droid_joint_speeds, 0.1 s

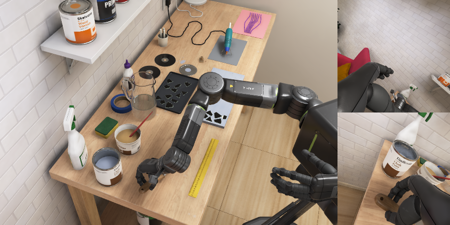R joints 96 35 -110 83 -122 80 -63, 604 -271 939, 13 7 -99, 51 -86 0, 23, tips 14 24 124, 24 62 125, 6 62 125, -9 41 58, -21 39 53. L joints 84 45 -23 141 67 -82 126, 334 74 1369, 26 -94 -21, -96 -24 -11, 96, tips 15 12 123, 21 -106 124, 4 -106 125, -13 -107 122, -28 -104 102. Torso joints 315. Camera 815 420 2055, -28 -64 -71, -92 39 1

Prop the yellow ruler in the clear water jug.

[0.19, 0.48, 0.14, 0.65, -0.25, -0.12, 0.39, 0.92, 0.000, 0.000, 0.000, 0.000, 0.000, 0.000, 0.000, 0.000, 0.000, -0.004, 0.008, -0.010, 0.000, 0.000, 0.000, 0.00, 0.00, 0.00, 0.00, 0.00, 0.00, 0.00, 0.00, 0.000, 0.000, 0.000, 0.000, 0.000, 0.000, 0.000, 0.000, 0.000, 0.000, 0.000, 0.000, 0.000, 0.000, 0.000, 0.000]
